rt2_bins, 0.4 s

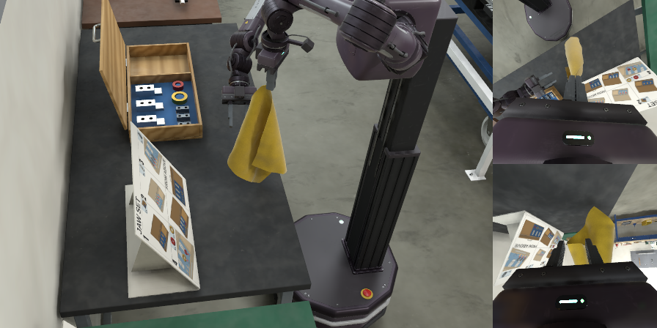R 429 -40 144, 11 84 -53, -99 13 0, 40. L 376 130 421, 0 0 -100, 54 84 0, 0. Base. Camera 678 1366 1348, -14 -70 -70, -99 15 5

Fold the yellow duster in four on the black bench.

0 128 128 128 128 128 128 163 128 128 128 128 128 128 255 128 128 128
